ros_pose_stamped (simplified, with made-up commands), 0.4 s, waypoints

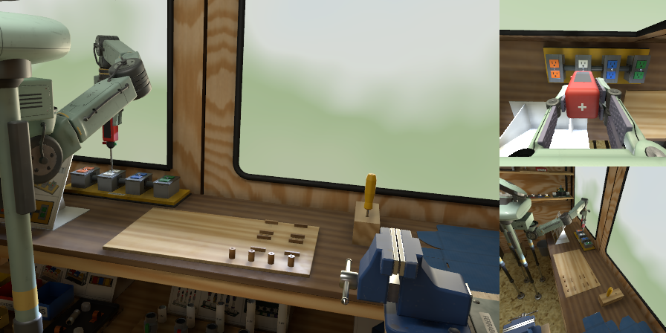R 748 307 267, 1 1 -100, 31 -95 -1, 41. Base. Camera -408 -946 529, 84 49 -24, 52 -85 4
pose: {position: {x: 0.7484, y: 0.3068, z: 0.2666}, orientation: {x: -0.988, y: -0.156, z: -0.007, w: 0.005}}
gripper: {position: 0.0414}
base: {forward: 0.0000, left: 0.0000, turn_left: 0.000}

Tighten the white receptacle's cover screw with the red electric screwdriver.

pose: {position: {x: 0.7495, y: 0.3069, z: 0.2583}, orientation: {x: -0.988, y: -0.156, z: 0.002, w: 0.004}}
gripper: {position: 0.0299}
base: {forward: 0.0000, left: -0.0002, turn_left: 0.000}
